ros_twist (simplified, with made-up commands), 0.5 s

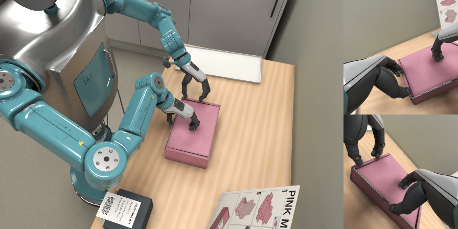R 450 -13 93, -4 -1 -100, 99 12 -4, 59, tips 15 11 124, 21 83 125, 4 86 125. L 462 124 94, 2 -37 -93, -99 -11 2, 45, tips 15 -17 124, 21 -77 125, 4 -77 125. Base. Camera 568 -504 848, -17 56 -81, 96 29 0

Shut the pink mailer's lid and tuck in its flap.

right_twist: {linear: {x: -0.008, y: -0.025, z: 0.070}, angular: {x: 0.01, y: -0.09, z: 0.00}}
right_gripper: {position: 0.035}
right_thumb: {thumb_x: 0.000, thumb_y: 0.027, thumb_z: 0.000}
right_index: {index_x: -0.001, index_y: -0.025, index_z: 0.000}
right_middle: {middle_x: 0.000, middle_y: -0.025, middle_z: 0.001}
left_twist: {linear: {x: 0.009, y: 0.004, z: 0.048}, angular: {x: 0.05, y: -0.03, z: -0.14}}
left_gripper: {position: 0.036}
left_thumb: {thumb_x: 0.009, thumb_y: -0.012, thumb_z: -0.001}
left_index: {index_x: 0.000, index_y: 0.007, index_z: 0.000}
left_middle: {middle_x: 0.000, middle_y: 0.012, middle_z: 0.000}
cmd_vel: {linear: {x: 0.000, y: 0.000}, angular: {z: 0.000}}
